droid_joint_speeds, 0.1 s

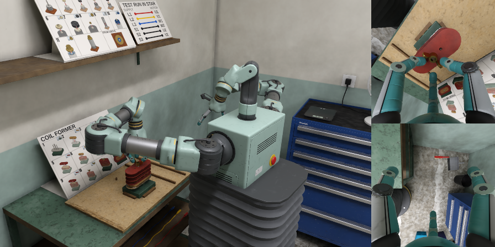R joints 100 72 -86 134 -141 114 -51, 430 -356 205, 39 -14 -91, -28 -96 2, 142, tips 0 -82 147, 71 41 147, -71 41 147. L joints 98 38 -90 111 -119 112 121, 459 158 171, 0 -1 -100, 9 100 -1, 34, tips 0 25 147, 22 -13 147, -22 -12 146. Torso joints 390. Camera -520 998 878, 59 -71 -39, -76 -65 1

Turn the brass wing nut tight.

[0.00, 0.00, 0.00, 0.00, 0.00, 0.00, 0.00, 0.00, 0.000, 0.000, 0.000, 0.000, 0.000, 0.000, 0.000, 0.000, 0.000, 0.15, -0.03, -0.21, 0.06, 0.18, -0.22, -1.64, 0.76, 0.000, 0.000, 0.000, 0.000, 0.000, 0.000, 0.000, 0.000, 0.000, 0.000]
